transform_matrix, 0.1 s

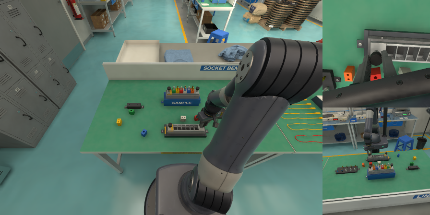R 383 -94 89, 0 0 -100, -35 94 0, 24. Base. Head 0 52. Camera 17 153 713, 62 0 -78, 0 -100 0
matrix: -0.938 -0.346 0.001 0.383 -0.346 0.938 0.002 -0.094 -0.002 0.002 -1.000 0.089; gripper: 0.024
base: 0.000 0.000 0.000
head: 0.001 0.900

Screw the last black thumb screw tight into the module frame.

matrix: -0.946 -0.325 0.000 0.383 -0.325 0.946 0.003 -0.093 -0.001 0.003 -1.000 0.090; gripper: 0.015
